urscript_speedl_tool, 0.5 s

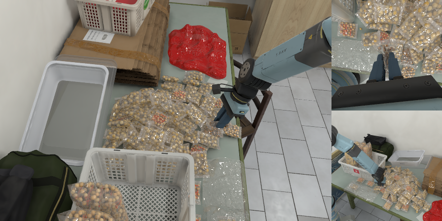R 227 768 675, -33 94 -5, -22 -3 97, 14. Camera 936, 4 73 68, 100 -5 0

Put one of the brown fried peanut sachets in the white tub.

speedl(in_tool([0.228, 0.063, 0.010, -0.12, -0.02, 0.07]), a=5)
rq_move(220)
